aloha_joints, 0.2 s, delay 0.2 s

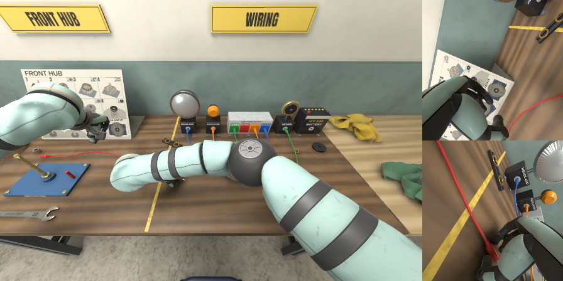R joints 108 -4 -91 64 111 -129 146, 470 118 1, -11 -36 -93, 96 -29 0, 13, tips 14 22 90, 14 57 91, 6 36 62. L joints 60 81 -31 116 88 -109 72, 543 368 148, 0 37 -93, -100 0 0, 13, tips 14 -22 91, 14 -58 92, 5 -36 62. Torso joints 168. Base. Head 0 31. Camera 201 3 465, 71 0 -70, 0 -100 0
[1.052, 1.410, -0.549, 2.027, 1.543, -1.907, 1.264, 0.16, 0.014, -0.022, 0.091, 0.014, -0.058, 0.092, 0.005, -0.036, 0.062, 1.877, -0.076, -1.585, 1.124, 1.943, -2.247, 2.555, 0.16, 0.014, 0.022, 0.090, 0.014, 0.057, 0.091, 0.006, 0.036, 0.062, 0.168, 0.000, 0.000, 0.000, 0.001, 0.548]

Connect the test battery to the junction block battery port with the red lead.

[1.052, 1.409, -0.549, 2.026, 1.543, -1.907, 1.263, 0.16, 0.015, -0.022, 0.090, 0.014, -0.057, 0.092, 0.005, -0.036, 0.062, 1.878, -0.075, -1.584, 1.125, 1.942, -2.247, 2.555, 0.06, 0.014, 0.027, 0.090, 0.014, 0.051, 0.091, 0.006, 0.036, 0.062, 0.168, 0.000, 0.000, 0.000, -0.001, 0.548]
